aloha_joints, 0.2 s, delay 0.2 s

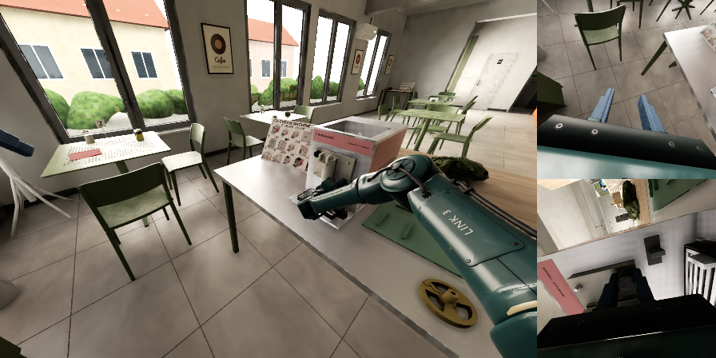R joints 94 23 -143 68 -150 91 -134, 643 -423 155, 49 -87 1, 3 1 -100, 27. L joints 148 68 -120 100 -86 76 30, 511 380 412, 64 0 -77, 0 -100 0, 43. Torso joints 375. Base. Camera 118 -19 528, 85 -18 -50, -20 -98 0
[2.576, 1.179, -2.087, 1.743, -1.492, 1.328, 0.519, 0.39, 1.641, 0.404, -2.492, 1.181, -2.617, 1.592, -2.344, 0.24, 0.375, 0.000, 0.000, 0.000]

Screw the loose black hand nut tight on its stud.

[2.574, 1.179, -2.082, 1.741, -1.492, 1.331, 0.518, 0.39, 1.563, 0.493, -2.284, 1.194, -2.791, 1.637, -1.569, 0.00, 0.375, 0.000, 0.000, 0.000]
